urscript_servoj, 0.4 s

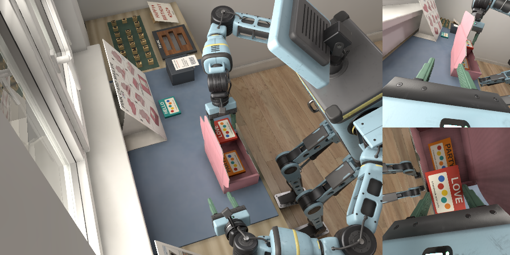R joints 126 43 -101 116 -82 64 -20, 454 -109 113, -1 33 -94, 100 0 -1, 74. L joints 95 51 -65 75 -35 70 -82, 587 210 178, 1 -96 -29, -100 -1 1, 56. Torso joints 359. Base. Camera 812 767 1326, -15 -60 -79, -95 30 -4
servoj([2.2029, 0.7555, -1.7549, 2.0243, -1.4334, 1.1198, -0.3425]) # right
rq_move(84) # right
servoj([1.6613, 0.8850, -1.1302, 1.3158, -0.6082, 1.2153, -1.4299]) # left
rq_move(126) # left
set_torso([0.359])
set_base([0.000, 0.000, 0.0000])

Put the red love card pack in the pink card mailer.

servoj([2.1877, 0.4640, -1.7375, 1.8880, -1.4698, 1.0886, -0.1836]) # right
rq_move(95) # right
servoj([1.6645, 0.8884, -1.1304, 1.3239, -0.6111, 1.2112, -1.4241]) # left
set_base([0.000, 0.000, 0.0001])
